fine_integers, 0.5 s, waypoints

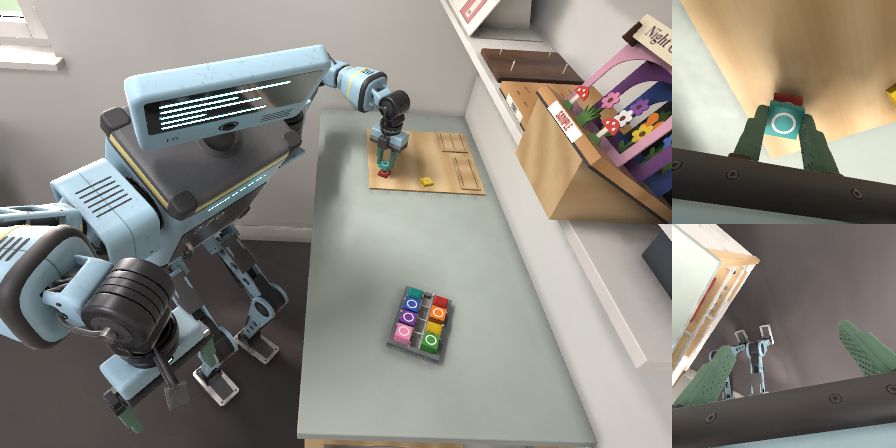R 466 -372 270, 0 0 -100, 0 -100 0, 110. L 238 553 54, 0 1 -100, 100 4 1, 33. Base. Camera 782 -451 856, -42 58 -70, 78 63 5
46634,-37229,27043,31411,3,8,11000,23839,55258,5352,-21737,-22673,-119,3332,0,0,0

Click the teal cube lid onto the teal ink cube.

46626,-37215,27049,31415,3,9,11000,37380,41191,6990,-20619,-23789,-39,2355,2,-1,2
